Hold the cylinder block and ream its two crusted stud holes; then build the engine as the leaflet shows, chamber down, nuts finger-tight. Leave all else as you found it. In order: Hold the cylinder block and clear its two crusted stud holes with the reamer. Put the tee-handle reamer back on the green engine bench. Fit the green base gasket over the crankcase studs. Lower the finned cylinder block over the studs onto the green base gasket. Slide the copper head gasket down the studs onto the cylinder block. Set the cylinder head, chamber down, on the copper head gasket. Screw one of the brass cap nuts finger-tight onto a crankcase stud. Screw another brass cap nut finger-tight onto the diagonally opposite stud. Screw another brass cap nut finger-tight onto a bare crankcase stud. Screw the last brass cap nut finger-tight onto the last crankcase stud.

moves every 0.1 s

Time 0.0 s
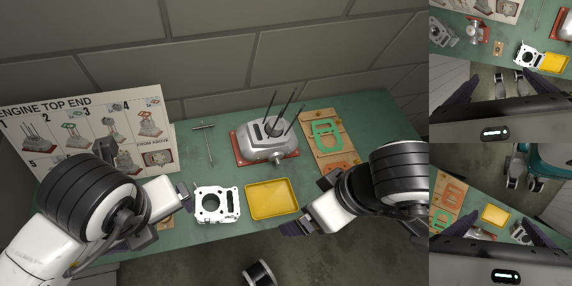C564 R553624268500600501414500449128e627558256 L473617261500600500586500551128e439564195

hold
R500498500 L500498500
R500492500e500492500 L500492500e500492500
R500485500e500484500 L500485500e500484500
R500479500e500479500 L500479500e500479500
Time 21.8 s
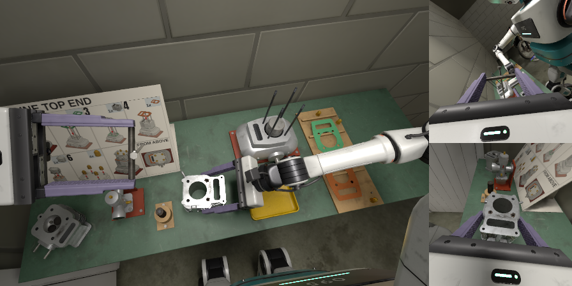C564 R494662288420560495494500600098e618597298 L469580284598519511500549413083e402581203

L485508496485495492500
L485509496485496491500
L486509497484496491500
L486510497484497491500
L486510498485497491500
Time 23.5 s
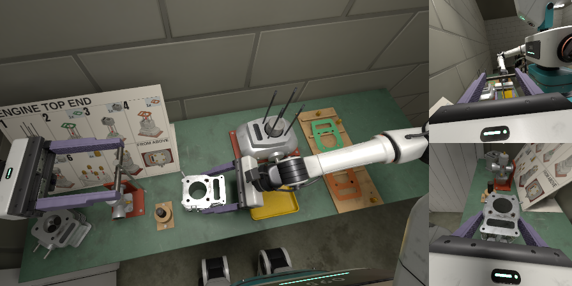C564 R494662288420560495494500600098e618597298 L463590282600500509509500400083e402586199

L539510500500517500500
L542512500500518500500
L541512500500518500500
L540513500500518500500
L539514501500518500500
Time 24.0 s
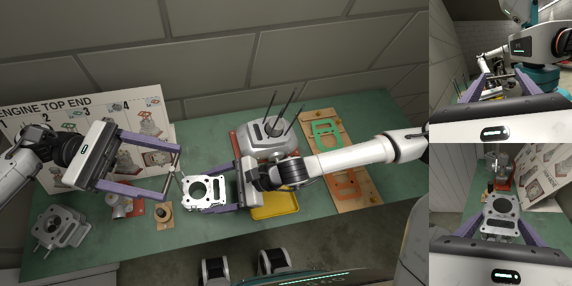C564 R494662288420560495494500600098e618597298 L485597282597500474474500403083e404576225

L538516501500518500500
L535518500500517500500
L524519499500513500500
L512518499500508500500
L504511499
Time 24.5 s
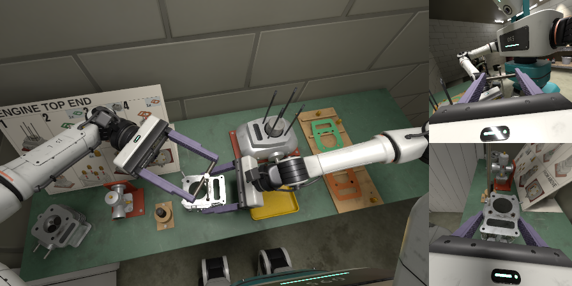C564 R494662288420560495494500600098e618597298 L498607281587499451451500413083e414577249

hold
hold
hold
L500500500
L500502501
L500503501
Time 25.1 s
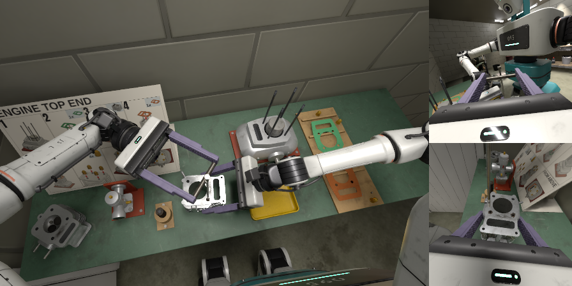C564 R494662288420560495494500600098e618597298 L498607282588499452452500412083e414577250

L500504501
L500504501
L500504501
L501504501
L501503500
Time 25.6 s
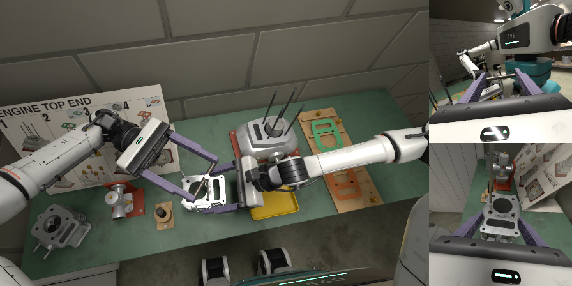C564 R494662288420560495494500600098e618597298 L498609282588499452452500412083e415578251

L500503500
L500503500
L500503500
L500503499
L500503499
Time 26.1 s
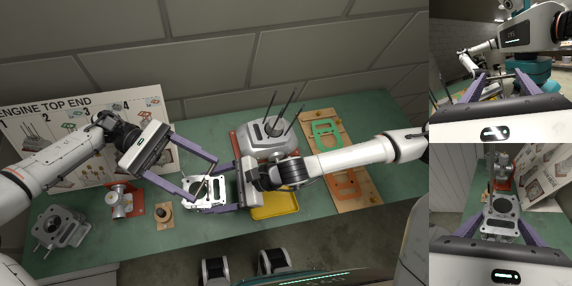C564 R494662288420560495494500600098e618597298 L498611282588499452452500412083e415579251

L500502499
L500502500
L500503500
L500504500
L500500500
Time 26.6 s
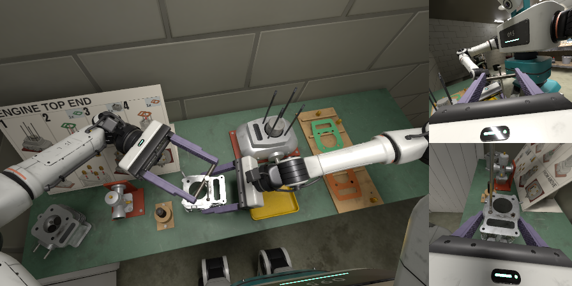C564 R494663288420560495494500600098e618597298 L498612282588499452452500412083e415580251

hold
R501498500
hold
hold
hold
L500499499
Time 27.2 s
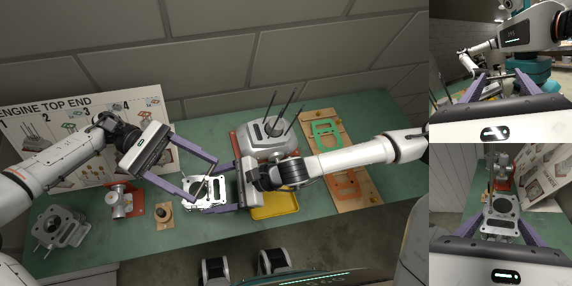C564 R494663288420560495494500600098e619597298 L498612282588499452452500412083e415580251

L501497499
L501496500
L500497500
L499499499
L499501499
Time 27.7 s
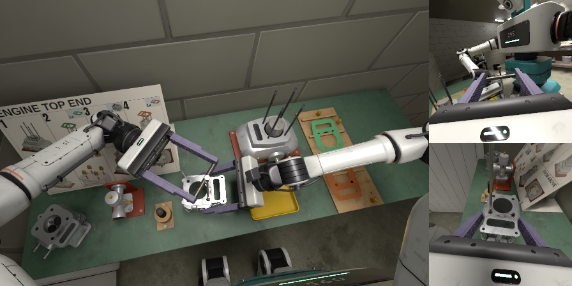C564 R494662288420560495494500600098e618597298 L498611282588499452452500412083e415579251

L500502499
L501503500
L501503500
L500503500
L500503499
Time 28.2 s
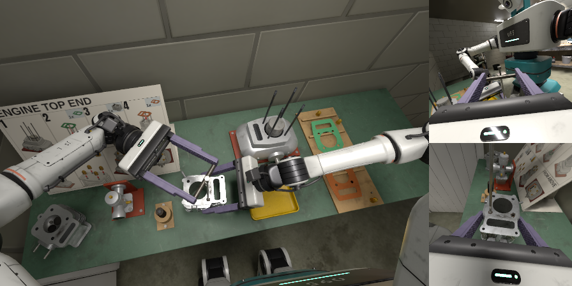C564 R494663288420560495494500600098e619597298 L498612282588499452452500412083e415580251

L500504499
L500500500500500500500
L500500500500500501500
L500500500
R501498500
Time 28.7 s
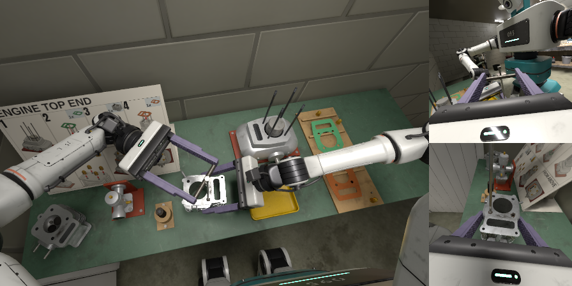C564 R494663288420560495494500600098e619597298 L498612282588499452452500412083e415580251

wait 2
L500501499
L500502499501500502500
L500503499504500508500
L501503499507501514500
L501504499509500517500
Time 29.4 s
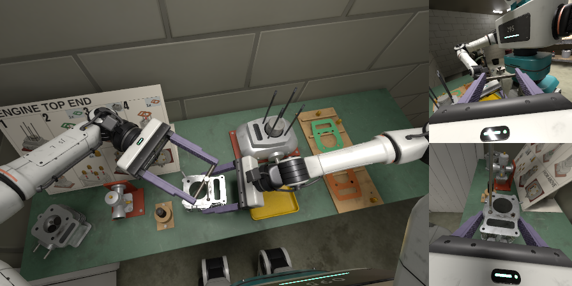C564 R494663288420560495494500600098e619597298 L498612282587511452452500413084e414576250

L501504500509500518500
L500504500509500518500
L501504499509500517500
L500504499509500517500
L500504500509500517500
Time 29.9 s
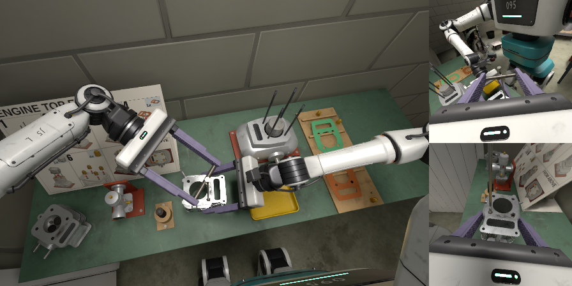C564 R494663288420560495494500600098e619597298 L498613281578545457451500413084e414565245

L500504500509500517500e501486494
L500504500509500518500
L500504500509500518500
L500504499509500517500
L499504499509500517500
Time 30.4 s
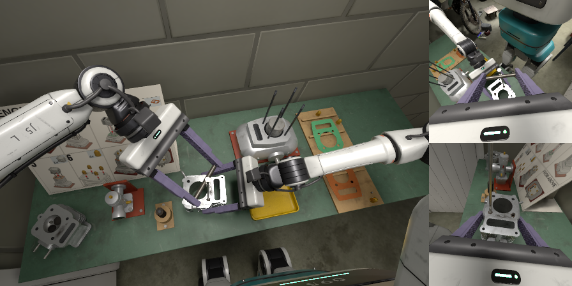C564 R494663288420560495494500600098e619597298 L498614281559574467452500413084e416556242

L499504500509500517500
L500504500509500517500
L500504500509500518500
L499504499509500518500
L499504499508500517500
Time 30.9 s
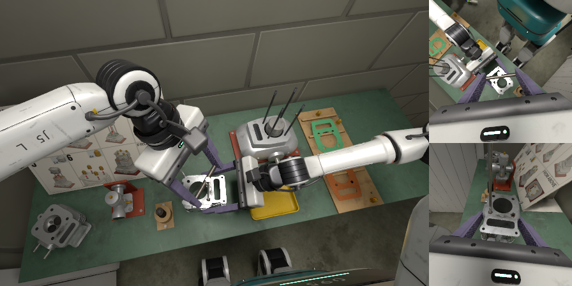C564 R494663288420560495494500600098e619597298 L498615282532593482452500412084e422543242

L498504499508500517500
L498504500508500518500
L499503499509500518500
L499503499508500516500e530473501
L499503499505500510500
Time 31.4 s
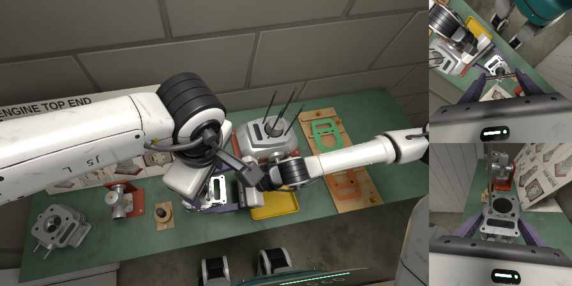C564 R494663288420560495494500600098e619597298 L498616282503600499452500412084e435529242

hold
hold
L500502499499503500490
L500504499499520501490
L500505499499538501490
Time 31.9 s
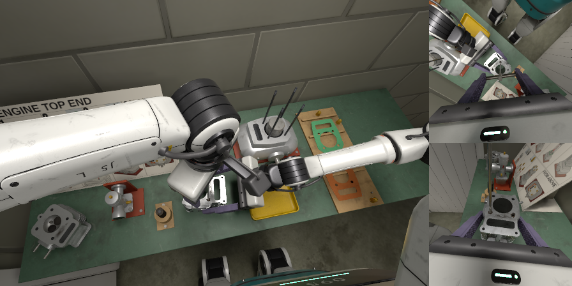C564 R494663288420560495494500600098e619597298 L498616282499600501442500419083e437529243

L500505499499546501500
L500505499499548500500
L499506499499548500500
L499506499499548501500
L499506498499548501500
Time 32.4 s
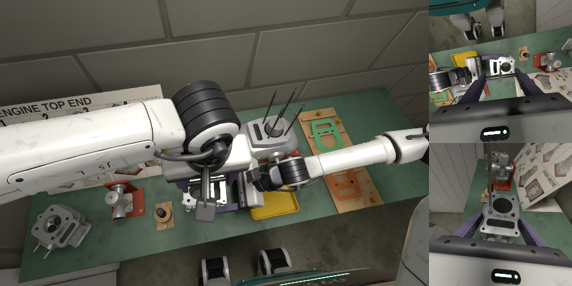C564 R494663288420560495494500600098e619597298 L498616282499600502400499493083e432537248

L499506498498548501500
L498507498498548502500
L498507499499548502500
L497506499499548502500
L497506499499548503500
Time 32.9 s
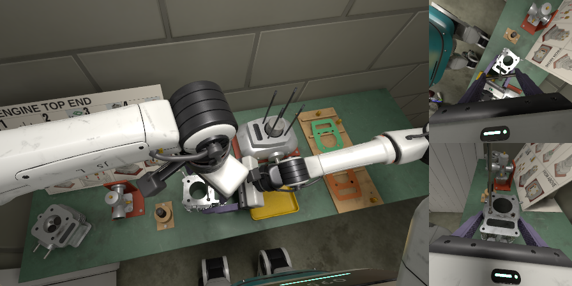C564 R494663288420560495494500600098e619597298 L498616282501600501432500573083e428545252

L498506500500548503500
L498506500500548502500
L500502500500548500500
L500502500500547500500
L500503500500547501500
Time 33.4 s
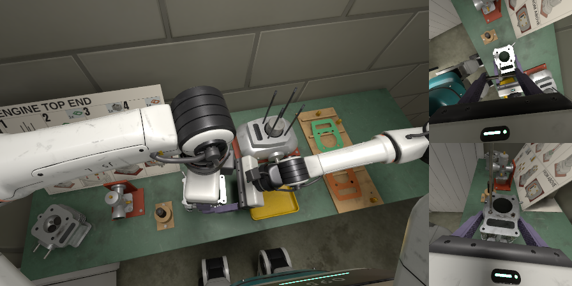C564 R494662289420560495494500600098e619597298 L497619282500600501514499599083e427553257

L500503500500547501500
L501503499500547500500
L500504499500548500500
L500505500500533500500
L500505500500496500500
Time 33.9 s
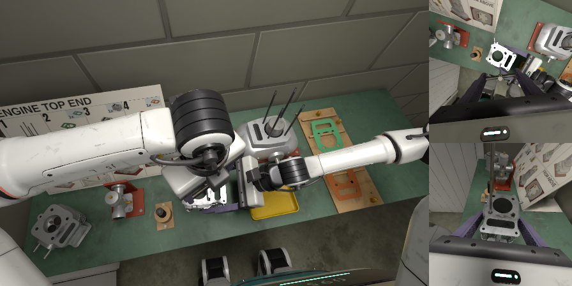C564 R494663288420560495494500600098e619597298 L498619282500600502582499558083e426560259

L500506500500465500500
L500506500500454500500
L500506500500452500500
L500506500501451500500
L500506499501451499500
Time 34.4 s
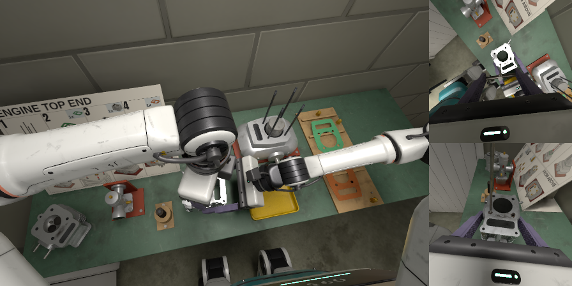C564 R494663288420560495494500600098e619597298 L498619282499600501519499598083e427556259

L499507500501451499500
L499506500501451500500
L499506500501451500500
L499506500501451500500
L499506499500451500500
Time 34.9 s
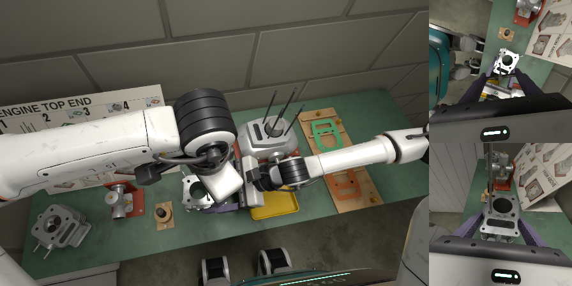C564 R494663288420560495494500600098e619597298 L498619282499600501435499576083e427553257

L499506499500451500500
L499506499500452500500
L499505499500452500500
L500506499500451500500
L500506499500451500500
